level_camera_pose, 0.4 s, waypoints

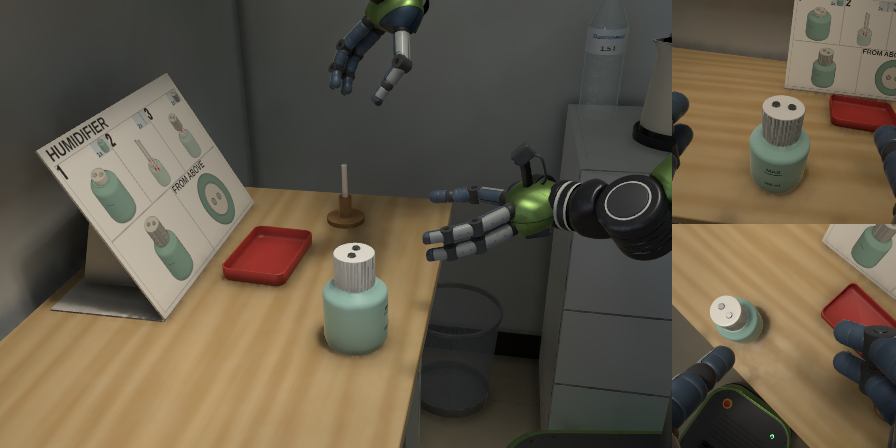R 25 265 958, -45 84 -31, -58 0 82, 66, tips 0 -42 145, 12 41 147, -12 41 147. L 116 395 800, -97 20 16, 16 0 99, 124, tips 0 71 146, 12 -70 147, -12 -70 147. Base. Camera 589, -2 44 90, 100 4 0
R506566489455584469442500582066t500500500i500500500m500500500 L529599450403520516516500599124t500500500i500500500m500500500 B500500500

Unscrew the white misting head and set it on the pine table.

R506588489455584469442500582066 L529620450403520515516500599124i500500501m500500501
